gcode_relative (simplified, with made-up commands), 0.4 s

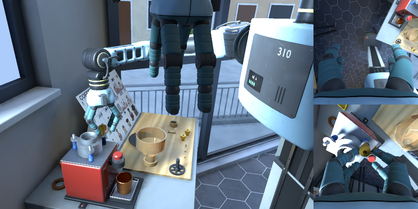R 512 -220 228, -3 10 -99, -96 -28 1, 31, tips 18 -24 131, 19 24 131, -19 24 131, -19 -23 131. L 383 152 506, 0 0 -100, 0 -100 0, 112, tips 19 66 131, 19 -66 131, -19 -66 131, -19 66 131. Base. Camera 460 435 605, -17 -89 -42, -98 17 3

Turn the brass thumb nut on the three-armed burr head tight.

T1 G91 G1 X-9.0 Y-12.4 Z-0.1 A0.3 B-0.1 C51.0 S31.1
